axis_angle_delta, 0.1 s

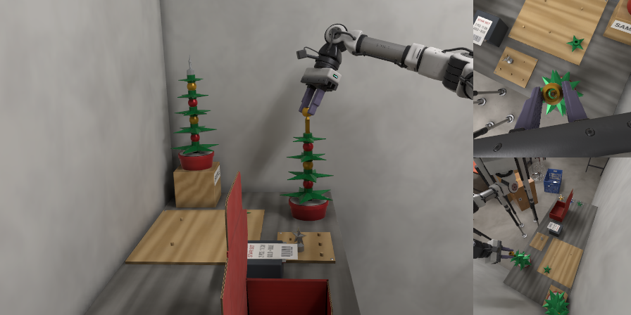R 827 -118 310, 10 49 -86, 98 -20 -1, 30. Base. Camera -64 919 512, 74 -63 -24, -66 -75 -4

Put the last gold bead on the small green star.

position: 0.0 0.0 -0.6; gripper: 2.0
base: 0.0 0.0 0.0
